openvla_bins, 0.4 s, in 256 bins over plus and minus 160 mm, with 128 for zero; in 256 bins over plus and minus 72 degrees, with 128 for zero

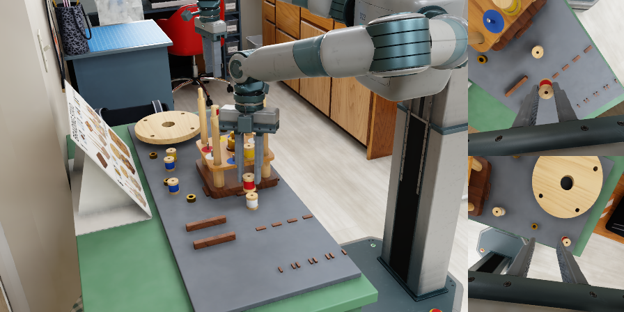R -68 -276 1632, 5 88 48, -51 -39 77, 45. L 35 49 1173, 1 94 35, 96 8 -25, 29. Base. Camera 749, -5 -88 -48

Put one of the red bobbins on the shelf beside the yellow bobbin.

128 128 128 128 128 128 89 116 74 183 128 118 123 46 128 128 128
